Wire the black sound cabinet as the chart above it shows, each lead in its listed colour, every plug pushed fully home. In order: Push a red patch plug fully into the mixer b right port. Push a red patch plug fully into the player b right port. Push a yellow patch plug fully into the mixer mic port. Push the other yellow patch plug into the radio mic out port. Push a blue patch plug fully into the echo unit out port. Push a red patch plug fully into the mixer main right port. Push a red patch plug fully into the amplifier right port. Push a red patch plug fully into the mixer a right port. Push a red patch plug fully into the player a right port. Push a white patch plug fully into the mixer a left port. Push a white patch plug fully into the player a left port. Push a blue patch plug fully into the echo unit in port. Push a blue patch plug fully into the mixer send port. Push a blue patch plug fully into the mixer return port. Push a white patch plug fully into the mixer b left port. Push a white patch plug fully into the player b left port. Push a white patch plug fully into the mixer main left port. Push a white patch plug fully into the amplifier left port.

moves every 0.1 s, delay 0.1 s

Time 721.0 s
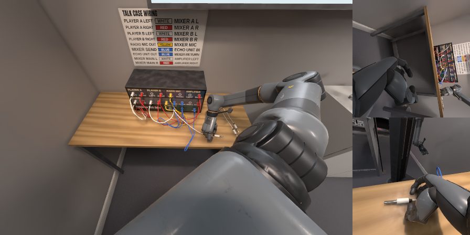C552 R560665340533593482436508424011t517527607i526564608m506544574r487540566e597561323 L471679219565480573558451435012t517474608i526434609m506456575r487460567e462597144 E465552

Rt501508498m500500497r500500497
Ri500495499m500500497r500500497
Rt499494502i500507503m500500503r500500502
Rt499491503i501509504r500500504
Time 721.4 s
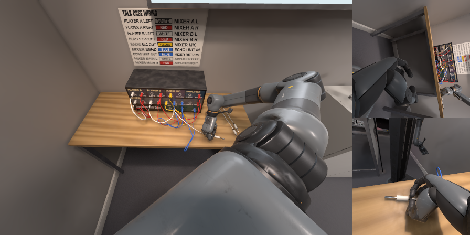C552 R560665340533593482436508424000t518535605i525557606m506544571r487540563e597561323 L471679219565480573558451435012t517474608i526434609m506456575r487460567e462597144 E465552

Ri501509503
hold
hold
Ri500499500
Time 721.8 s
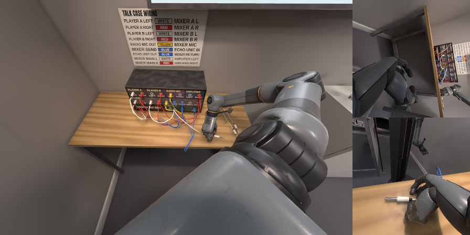C552 R560665340533593482436508424011t517527607i526566609m506544575r487540567e597561323 L471679219565480573558451435012t517474608i526434609m506456575r487460567e462597144 E465552

Rt500504500i500495500
R499501500
Rt500504500i500495500
Ri500495500
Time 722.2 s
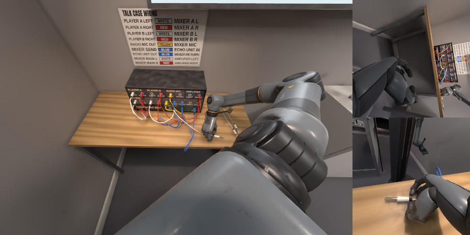C552 R560665340533593482436508424006t518530607i525562609m506544575r487540567e597561323 L471679219565480573558451435012t517474608i526434609m506456575r487460567e462597144 E465552

Ri500495500
Rt499502500i499495500
Rt499503500i499495500
Rt499503500i499495500
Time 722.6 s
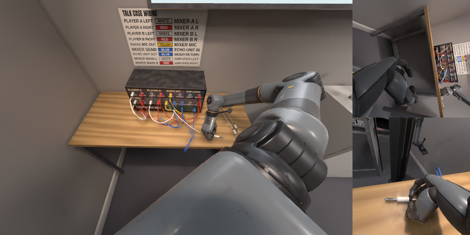C552 R560665340533593482436508424001t518532607i525555609m506544575r487540567e597561323 L471679219565480573558451435012t517474608i526434609m506456575r487460567e462597144 E465552

R500501500t500504501i500495500
Rt500504501i500499500
Rt500502499i500497498
Rt501507497i500493495m500500497r500500498
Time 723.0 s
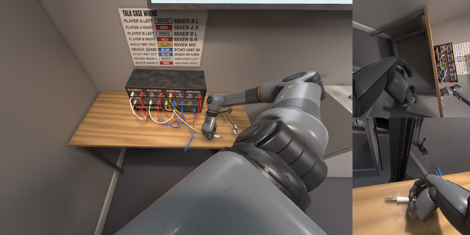C552 R560665340533593482436508424000t518535608i524553609m506544575r487540567e597561323 L471679219565480573558451435012t517474608i526434609m506456575r487460567e462597144 E465552

R500501499t501510495i499488493r500500497
Rt501511495i499489493m500500497
R500500500m500500497r500500497
Rt501507498i499493496m500500497r500500497
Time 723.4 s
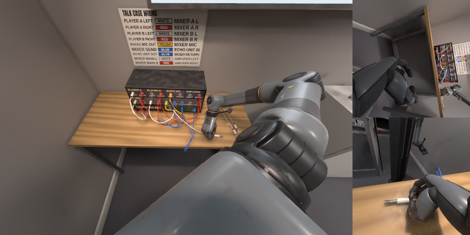C552 R560665340533593482436508424000t517536606i524551609m506544572r487540564e597561323 L471679219565480573558451435012t517474608i526434609m506456575r487460567e462597144 E465552

Rt502504499i500495497m500500497
Rm500500497r500500497
R500500500m500500497
R500491500m500500497r500500497
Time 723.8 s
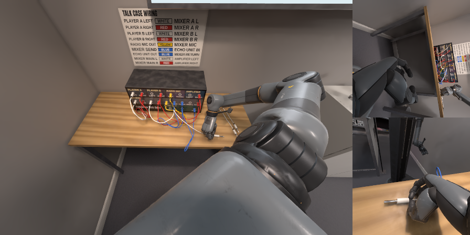C552 R560665340533593482436508424000t517535607i524551609m506544568r487540560e597561323 L471679219565480573558451435012t517474608i526434609m506456575r487460567e462597144 E465552

R500478500m500500497
R500464500500495500500t501505498m500500497r500501498
R500454498500489500500
R500447498500484499500t501506498i499494496m500501499
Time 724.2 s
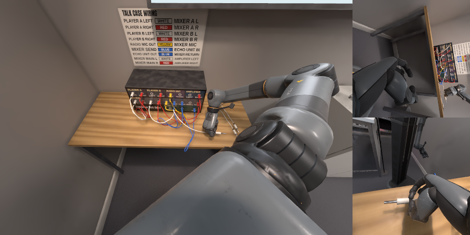C552 R560651340534593485442508419000t516535607i524551609m506544564r487541558e598550321 L471679219565480573558451435012t517474608i526434609m506456575r487460567e462597144 E465552

R500444498500482499500t502507497i500493495r500501499
R498443499499481500500t502508497i499492495
R497444500499481499500t502510496i499490494r500501499
R488446502499481499500i499489493r500501499
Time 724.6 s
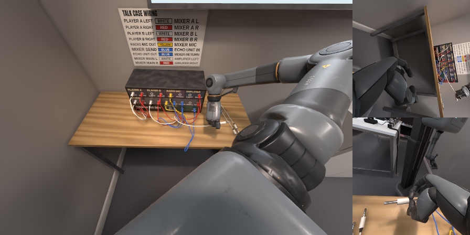C552 R560630340537593494463508407000t516536607i524551609m506545564r487542557e599539318 L471679219565480573558451435012t517474608i526434609m506456575r487460567e462597144 E465552

R476451504499481499500t503511495
R463461506499481499500
R454472509499481499500t503508497i500492495r500500501
R447482511499481499500t503505498i500495497m500499502r500500502
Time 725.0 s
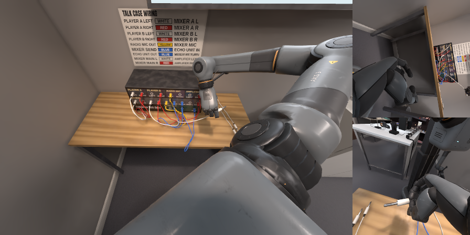C552 R545610343537593506495508400000t516536607i524550609m506545564r486543556e595542324 L471679219565480573558451435012t517474608i526434609m506456575r487460567e462597144 E465552

R445490512500482500500t502504499i499496498m500499503r500499504e460534537
R444494510503481502500m500499504r500499504e457515533 Le500500501
R444495509508481505500e459498525
R446495507510482509500m500500503r500499502e463492519
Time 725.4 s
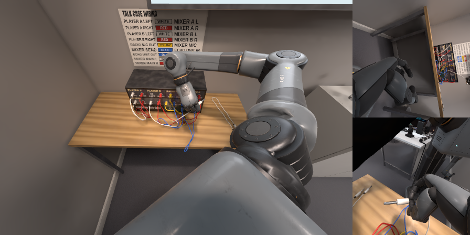C552 R524607347533593517519511402000t516535608i524550609m506544567r487542560e582551334 L471680219565480573558451435012t517474608i526434609m506456575r487460567e462597144 E465552

R446495506511482511500e467493515
R447497506511481513500e469497512
R447499507510481514500r500500501e471502510
R446499506509481514500e473503508
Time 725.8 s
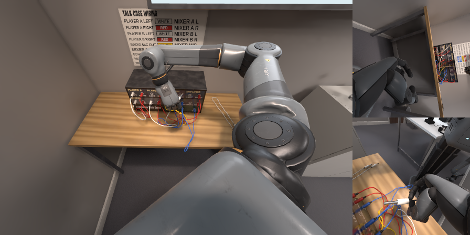C552 R497606351506592539543533416000t516535608i524550609m506544569r487541562e564549343 L471680219565480573558451435012t517474608i526434609m506456575r487460567e462597144 E465552

R446499505508482514500
R447502504507482515500
R448504505506481516500
R458515508504482516500
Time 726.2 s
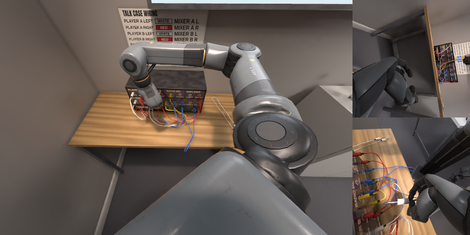C552 R476606353479586546554549432000t516535608i524550609m506544569r487541562e555550345 L471680219565480573558451435012t517474608i526434609m506456575r487460567e463597144 E465552

R472529511503483516500
R487537513503484515500e514521497
R498538512502485513500
R502533510501490509500
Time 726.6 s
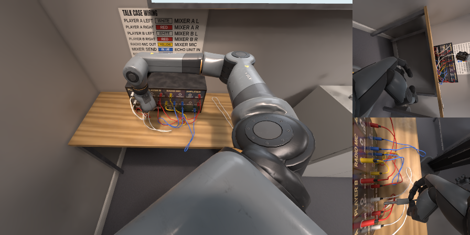C552 R464617357451577541557564448000t516535608i524550609m506544569r487541562e554555345 L471679219565480573558451435012t517474608i526434609m506456575r487460567e463596143 E465552

R502525508500495505500
R501517505
R501507502
Rm500500499r500500499
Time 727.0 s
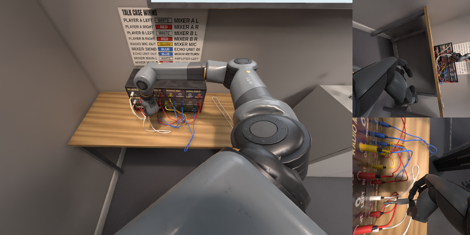C552 R464626360443573537556568453000t516535608i524550609m506544569r487541562e558561343 L471679219565480573558451435012t517474608i526434609m506456575r487460567e463596143 E465552

Rr500500498
Rm500500498
R500500504499501500500
R500500510497502501500
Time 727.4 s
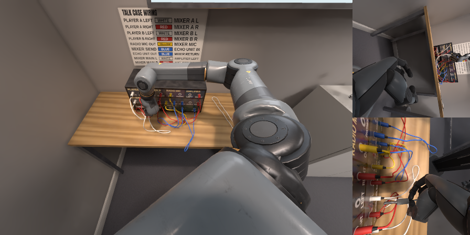C552 R464626360443573537556568452000t516535608i524550609m506544568r487541560e558561343 L471679219565480573558451435012t517474608i526434609m506456575r487460567e462596143 E465552

R500501515496502501500
R500501517495502501500
R500500516496502501500
R501500514
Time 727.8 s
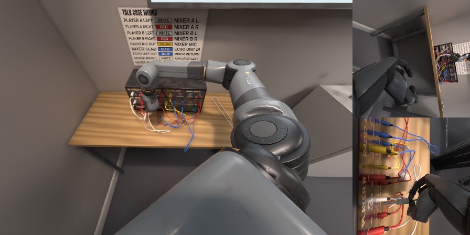C552 R464626367444575534554565446000t516535608i524550609m506544568r487541560e557562343 L471679219565480573558451435012t517474608i526434609m506456575r487460567e462596143 E465552

R501500512499501500500
R501500510
R501499509
R501499508
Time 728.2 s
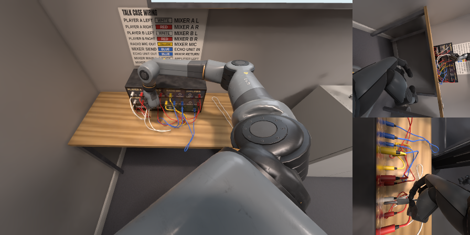C552 R464626372444575534553564445000t516535608i524550609m506544568r487541560e556562344 L471679219565480573558451435012t517474608i526434609m506456575r487460567e462596143 E465552

R501498506
R502497505501501499500t502505498m500500499r500501499
R503496505502501499500t502506497i499494496
R504496506i499493495
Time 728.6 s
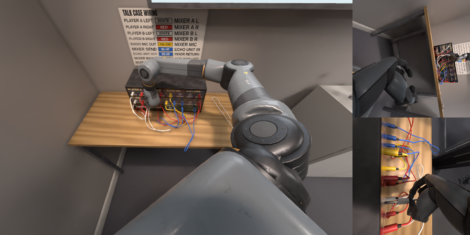C552 R465626373445576534553564445000t516536608i524551610m506544567r487541560e556562344 L471679219565480573558451435012t517474608i526434609m506456575r487460567e463596144 E465552

Rt503507497
Ri499491495
Rt503508496
Ri499490494
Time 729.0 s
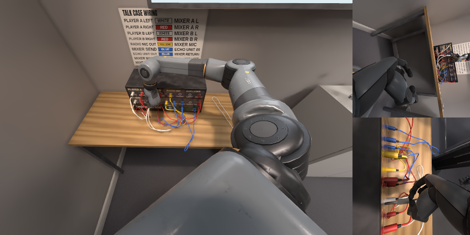C552 R465625373445576535553564445000t515537608i524552610m506544567r487542559e557561344 L471679219565480573558451435012t517474608i526434609m506456575r487460567e462596144 E465552

Rt503509496r500500499
R501500503t503509495i499489493m500500499
R501500499
R500500495t503510495i499489493m500501498r500500499
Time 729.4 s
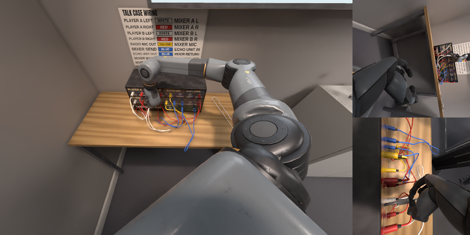C552 R466625373445576536553565445000t515537608i524551609m506544566r487542559e557561344 L471679219565480573558451435012t517474608i526434609m506456575r487460567e463596144 E465552

R499500491500500499500t503508496i499491495m500501498r500501498
R499499491t503505497i500494496
R499499494m500500499
R500500497
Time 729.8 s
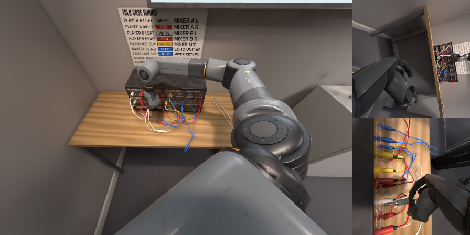C552 R465625370446576536554564445000t515536608i524550609m506545564r486543557e558561344 L471679219565480573558451435012t517474608i526434609m506456575r487460567e463596143 E465552

hold
hold
hold
R499502502
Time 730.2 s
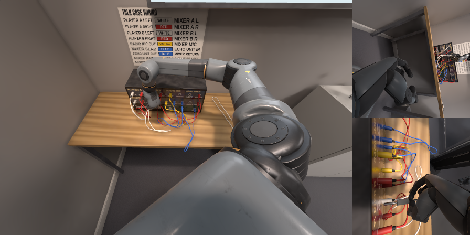C552 R465625369446576536554564445000t515536607i524550609m506545564r486543557e558561343 L471679219565480573558451435012t517474608i526434609m506456575r487460567e462596143 E465552

R498504505
R498506506
R498505506
R499503505
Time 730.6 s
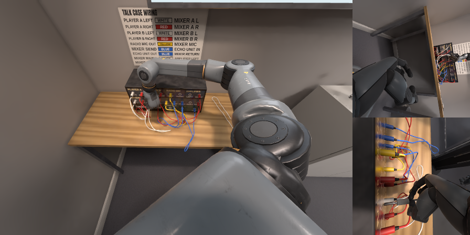C552 R465627371446576535554564445000t515536607i524550609m506545564r486543557e556562344 L471679219565480573558451435012t517474608i526434609m506456575r487460567e462596143 E465552

R499500505
R500499504
R500499504t503507497i500493496
R501498505499501500500t503508497i499492495
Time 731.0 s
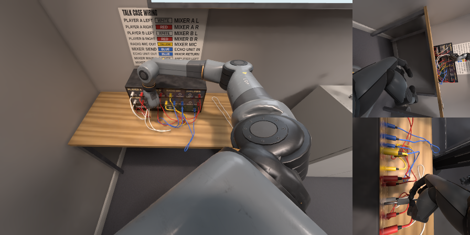C552 R464627373446576535554564445000t515536607i524550609m506545564r486543557e555562344 L471679219565480573558451435012t517474608i526434609m506456575r487460567e463596144 E465552

R502496505498502500500t503509496i499491494
R502496506499502500500t503510495i499490493
R501498506t503511495i499489493
Rt504512494i499488492
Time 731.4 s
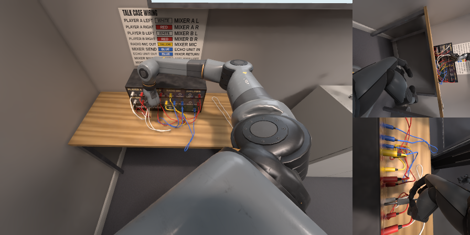C552 R465626373446577535553563443000t515537607i524551609m506545564r486543557e555562344 L471679219565480573558451435012t517474608i526434609m506456575r487460567e462596144 E465552

hold
R501500505
R501500501
R501500497
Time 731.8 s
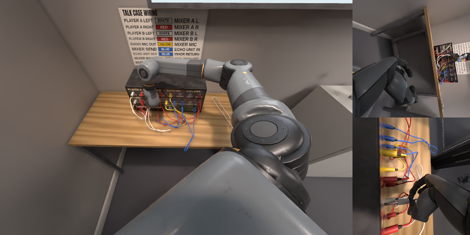C552 R465626373446577535553563443000t515537608i524551609m506545564r486543557e555562344 L471679219565480573558451435012t517474608i526434609m506456575r487460567e463596144 E465552

R500500493
R500500491t503508496i499491494m500500499
R500499492t503505497i500494496
R500499495
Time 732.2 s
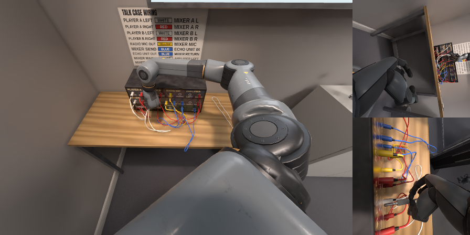C552 R465626370446577535553563443000t515537608i524550609m506545563r486543557e556562344 L471679219565480573558451435012t517474608i526434609m506456575r487460567e463596143 E465552

R500500498
hold
hold
hold
R498500504499500500500
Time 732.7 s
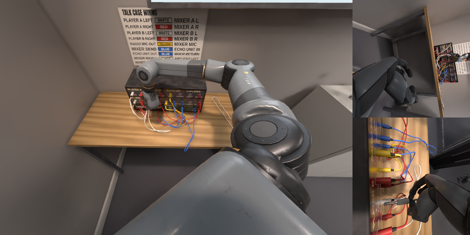C552 R465626369446577535553563443000t515536607i524550609m506545563r486543557e556562344 L471679219565480573558451435012t517474608i526434609m506456575r487460567e462596143 E465552

R496501507498500500500
R497501506498500500500
R499500502
hold
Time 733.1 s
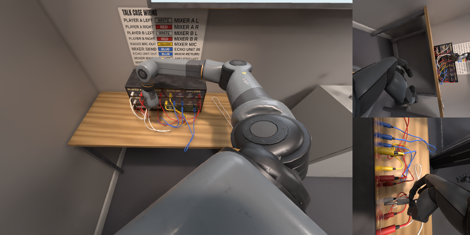C552 R464626371447578533553562441000t515536607i524550609m506545563r486543557e555562344 L471679219565480573558451435012t517474608i526434609m506456575r487460567e463596143 E465552

hold
R500500502
R500501504
R500501505
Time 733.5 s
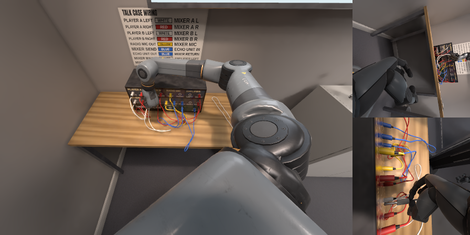C552 R464626372446578533553562441000t515536607i524550609m506545563r486543557e554563344 L471679219565480573558451435012t517474608i526434609m506456575r487460567e462596143 E465552

R501500504
R501499503
R501498505t503507497i499493496
R503497506501500499500t503508497i499491495
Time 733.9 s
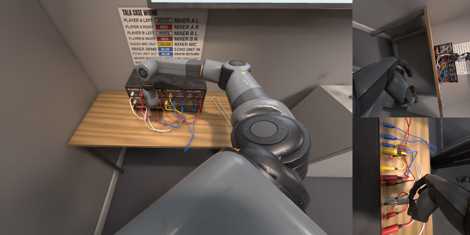C552 R464626373446578533553561441000t515536607i524551609m506545563r486543557e554563344 L471679219565480573558451435012t517474608i526434609m506456575r487460567e463596143 E465552

R505496507502500499500t503509496i499490494
R504497507502501499500t503510495i499489493
Rt504511494i499488492
Ri499487491
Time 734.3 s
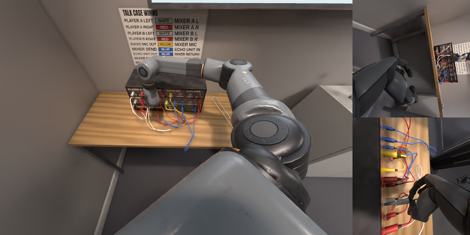C552 R465625374448578534554561442000t515537608i524551610m506545563r486543557e555562345 L471679219565480573558451435012t517474608i526434609m506456575r487460567e463596144 E465552

Rt504511494
hold
R501500503
R501500499
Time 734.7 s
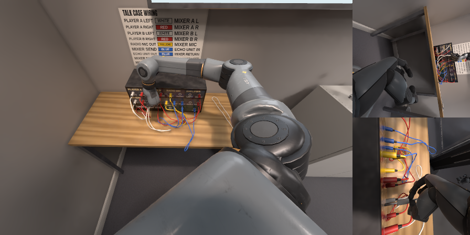C552 R465625373448578534554561442000t515537608i524551610m506545563r486543557e555562345 L471679219565480573558451435012t517474608i526434609m506456575r487460567e463596144 E465552

R500501495
R499501491t503508496i499491494
R499500492t503505497i499494496
R500499495
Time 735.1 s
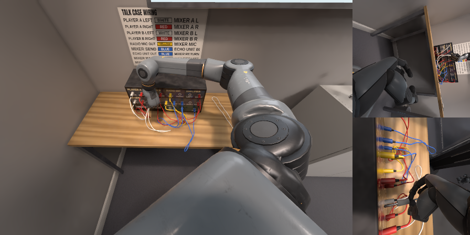C552 R465625370448578535553562442000t515537608i524550609m506545563r486543557e556561344 L471679219565480573558451435012t517474608i526434609m506456575r487460567e462596143 E465552

hold
hold
hold
R500500499
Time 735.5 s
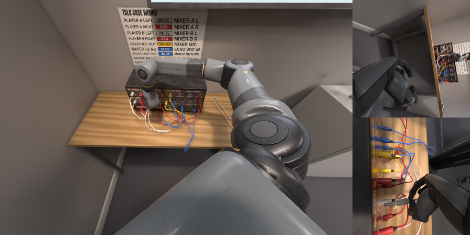C552 R465625370448578535553562442000t515536607i524550609m506545563r486543557e556561344 L471679219565480573558451435012t517474608i526434609m506456575r487460567e462596143 E465552

R500500499
R499502502
R498505505
R498506505
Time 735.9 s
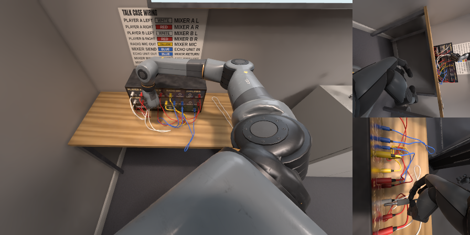C552 R465625370448578535553562442000t515536607i524550609m506545563r486543557e556562344 L471679219565480573558451435012t517474608i526434609m506456575r487460567e462596143 E465552

R498506505
R498503505
R500500505
R500499504
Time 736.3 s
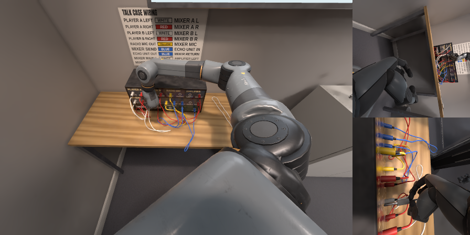C552 R464628372448578535553562442000t515536607i524550609m506545563r486543557e554563344 L471679219565480573558451435012t517474608i526434609m506456575r487460567e462596143 E465552

R500499503
R501498504500501500500t503507497i499493495
R502496505499501499500t503508497i499491495
Rt504509496i499490494
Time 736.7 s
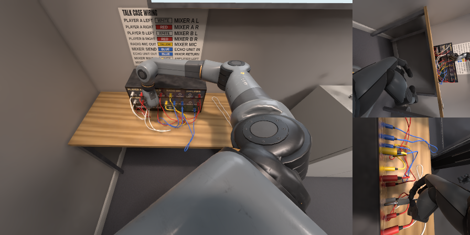C552 R464627373448578534553561442000t515537607i524551609m506545563r486543557e554563344 L471679219565480573558451435012t517474608i526434609m506456575r487460567e463596144 E465552

R501499505500501500500t504510495i499489493
R501500505t504511494i499488492
Rt504512494i499487491
hold
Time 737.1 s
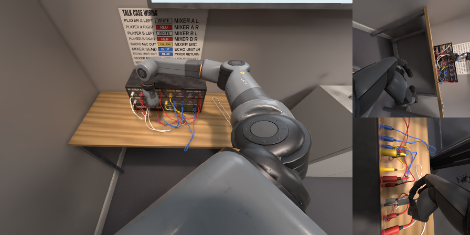C552 R464627373449579534553560441000t515537608i524551609m506545563r486543557e553562344 L471679219565480573558451435012t517474608i526434609m506456575r487460567e463596144 E465552

R501500501
R501500496
R500500493
R500500491t504508496i499491494
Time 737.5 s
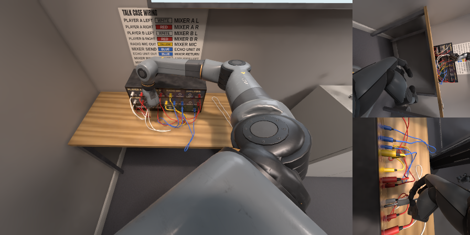C552 R464627372449579535553561441000t514537608i524550609m506545563r486543557e554562344 L471679219565480573558451435012t517474608i526434609m506456575r487460567e462596143 E465552

R500499492t503505498i499493496
R499499495
R499500498
Rt503506497
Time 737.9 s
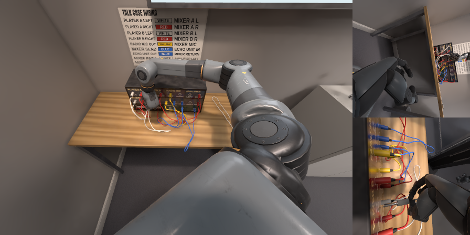C552 R464626369449579535553561441000t515537608i524550610m506545563r486543557e555562344 L471679219565480573558451435012t517474608i526434609m506456575r487460567e462596143 E465552

hold
hold
L500500502
L500499504
